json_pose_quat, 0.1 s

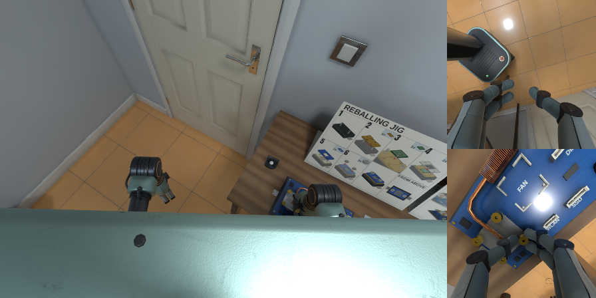R 259 -280 49, 0 0 -100, -97 -26 0, 10, tips 0 -14 145, 12 13 146, -12 13 146. L 306 231 82, -3 3 -100, 77 64 -1, 24, tips 0 21 145, 12 -20 147, -12 -20 146. Base. Camera 113 1 872, 44 1 -90, 3 -100 0
{"right": {"position": [0.259, -0.280, 0.049], "rotation": [0.002, -0.794, 0.607, -0.001], "gripper": 0.010, "thumb": [0.000, -0.014, 0.145], "index": [0.012, 0.013, 0.146], "middle": [-0.012, 0.013, 0.146]}, "left": {"position": [0.306, 0.231, 0.082], "rotation": [0.021, -0.422, -0.906, -0.005], "gripper": 0.024, "thumb": [0.000, 0.021, 0.145], "index": [0.012, -0.020, 0.147], "middle": [-0.012, -0.020, 0.146]}, "base": [0.000, 0.000, 0.000]}

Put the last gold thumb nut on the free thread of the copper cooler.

{"right": {"position": [0.259, -0.280, 0.048], "rotation": [0.002, -0.795, 0.607, -0.001], "gripper": 0.013, "thumb": [0.000, -0.015, 0.145], "index": [0.012, 0.014, 0.146], "middle": [-0.012, 0.014, 0.146]}, "left": {"middle": [-0.012, -0.020, 0.147]}}
